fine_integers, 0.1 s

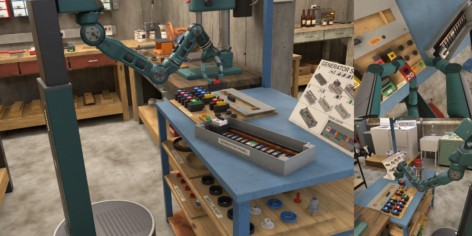R 584 -206 189, -3 -48 -88, -90 -37 23, 50, tips 0 -30 153, 34 20 153, -27 16 153. Base. Camera -309 -1545 576, 42 84 -34, 88 -47 -6
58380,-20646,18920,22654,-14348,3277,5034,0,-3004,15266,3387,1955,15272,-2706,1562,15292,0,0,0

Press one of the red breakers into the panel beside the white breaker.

55508,-26713,18909,23061,-13738,3327,3567,0,-2017,14956,3366,1974,15279,-1198,737,14714,-1,0,2
